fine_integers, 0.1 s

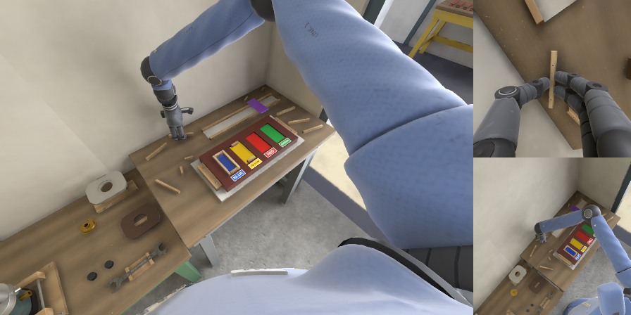R 850 91 32, 12 -1 -99, -99 11 -12, 5, tips 0 -14 176, 15 13 177, -15 14 177. Base. Head -13 53. Camera 132 -19 743, 58 -13 -80, -23 -97 0
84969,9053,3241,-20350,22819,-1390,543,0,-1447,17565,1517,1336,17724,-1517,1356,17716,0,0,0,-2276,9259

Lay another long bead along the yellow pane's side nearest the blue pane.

84503,8706,6906,-20737,22451,-1347,0,0,-695,17203,1517,738,17511,-1517,781,17502,1,5,0,-2282,9236
